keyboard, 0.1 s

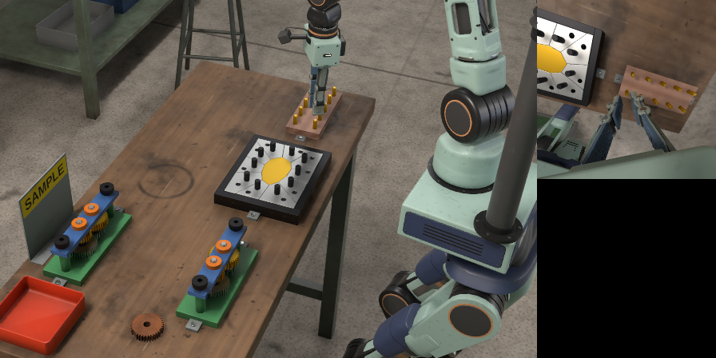R 145 1038 1613, 0 100 0, -21 0 98, 20. Base. Camera 1126, 2 62 79, 100 -3 0

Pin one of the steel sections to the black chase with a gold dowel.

> f5
